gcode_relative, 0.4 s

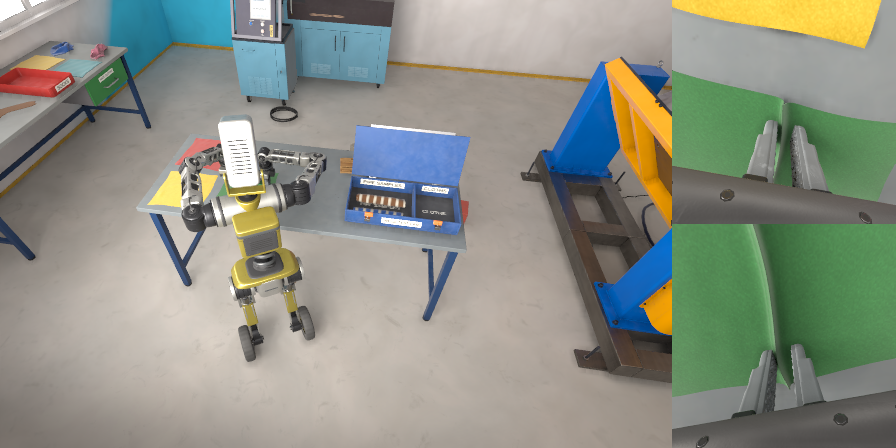R 455 -157 13, 0 1 -100, 87 -50 0, 17. L 565 33 13, 1 0 -100, 87 -50 0, 15. Base. Camera -1125 105 1386, 63 -27 -73, -37 -93 2

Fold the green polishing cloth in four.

T1 G91 G1 X-0.5 Y-0.4 Z-0.1 A-0.1 B-0.1 C-0.4 S13.7
T2 G91 G1 X0.2 Y-0.6 Z0.0 A-0.1 B0.4 C0.0 S11.8
